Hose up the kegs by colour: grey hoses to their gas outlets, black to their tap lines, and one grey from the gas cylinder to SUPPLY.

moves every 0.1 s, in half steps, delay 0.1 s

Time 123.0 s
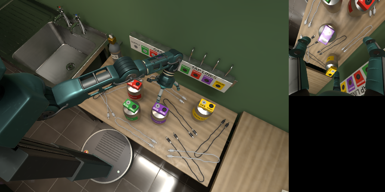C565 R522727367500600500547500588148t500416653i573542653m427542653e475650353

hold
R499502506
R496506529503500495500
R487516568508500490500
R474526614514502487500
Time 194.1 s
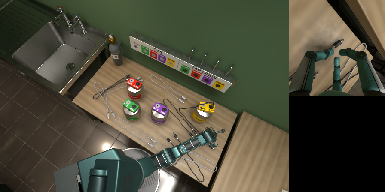C565 R604806300527591469464480409020t500481652i515509651m485509651e525767275

hold
hold
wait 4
R509514496
R519526492
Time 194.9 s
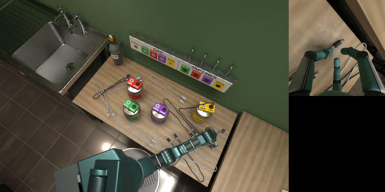C565 R604806300527591470464480409025t500479652i518511652m482511652e525767275

R523530491500502500500
R521528494
R513528495
R504530497
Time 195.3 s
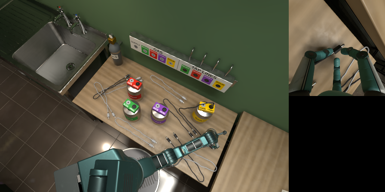C565 R608812298526591469463480409025t500479652i518511652m482511652e527765274

R500528500
R500524500
R501518496
R502518491i500500501
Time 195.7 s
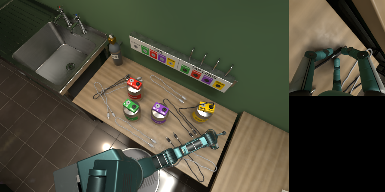C565 R609816298527591469463480409026t500479652i519511651m482511652e527765274

R504516489
R503514487i500500502
R502514491498500502500
R501508496496500499500t500503500i499500500m502499500
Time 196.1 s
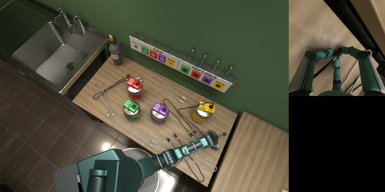C565 R610817297527591469463480409027t500479652i520512653m482511652e527765273

R498508498491500494500t500505500m504498500
R499508496485500489500
R498508498478500484500t500504500m504498500
R498508498476502481500t500499500i499499499m501500500
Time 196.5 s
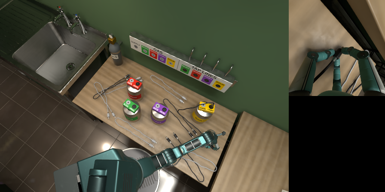C565 R611817296533586462462475411021t500484652i520512653m485509652e526766274

R496508501473502479500t500503499i493496497m505497498
R496508501474500481500t500507497i488493495m510495495
R496508501483500487500t500509496i487492494m513493493
Ri490494495
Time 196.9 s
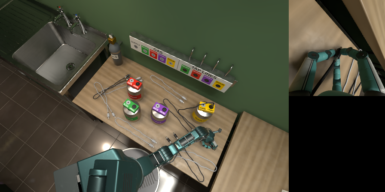C565 R610817296544573448458466416016t500486651i516509651m486508652e521768278

hold
R500504498
R500502498t500511494i487493493m515491490
R500498498t500520488i476486484m526485480
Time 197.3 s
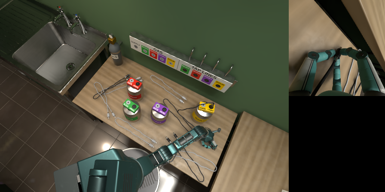C565 R610817296545572447457466416015t500486651i516509651m487508651e520769278

R500490498t500526483i468482476m533481472
R500480500t500521487i474485482m527484479
R498472500t500518490i478487486m523486484
R498470500m523486484
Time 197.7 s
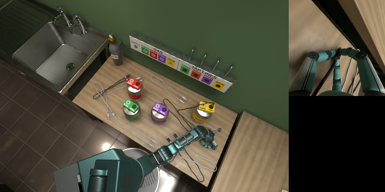C565 R610815296545572447457466416013t500487650i515509651m488507650e520769278

R500472500m523486484
R500482500
hold
R500500500t500518489m523485483
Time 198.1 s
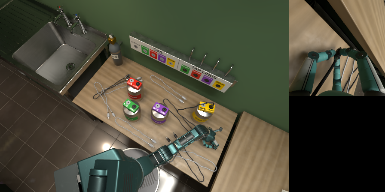C565 R610810296545572447457466416013t500487651i515509651m488507650e520769278

Rm523485483
Rm523485483
Ri478487486m523485483
Rm523485483
R501488506498494498500m523485483
R503468516495484495500m523485483
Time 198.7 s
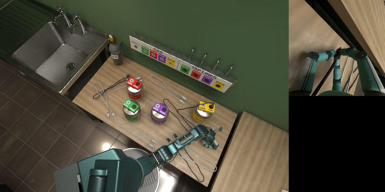C565 R610810296545572447457466416013t500487650i515509651m488507650e520768278

R506440527490472492500m522485483
R508414539485462489500m522485483
R510394549483456485500m522484483
R511386553482452481500m522484483
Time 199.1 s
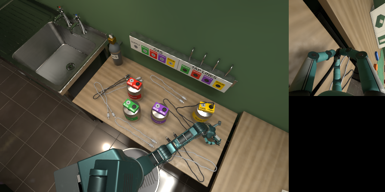C565 R612796303561565453474461412013t500487650i515509651m488507650e519769279

R509382555479450480500m522484483
R509382555478450480500m522484483
R511382555478450480500m522484483
R513382554478450480500m522484483
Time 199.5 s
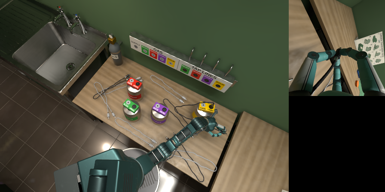C565 R615771315582549471499450413013t500487650i515509651m488507650e520767282

R511384555478448480500m522484483
R508384560477446478500t499520488i477486485m524483482
R498398568477444476500t499520488m524483482
R484416583473438477500t499520488m523483482
